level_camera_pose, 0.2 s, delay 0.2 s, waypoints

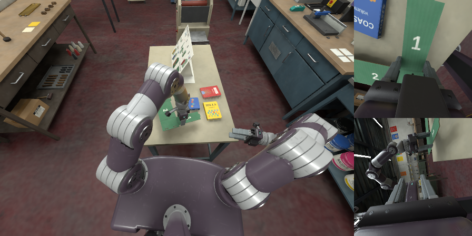R 289 628 281, -98 0 20, 0 100 0, 40. L 26 743 430, 0 100 1, 28 1 -96, 60. Base. Camera 1627, 0 86 51, 100 0 0
R572657320402500520500600500040 L507686358500600501528501404060 B500500500

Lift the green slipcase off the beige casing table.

R572657320402500520499600499040 L511675353500600500551501414050
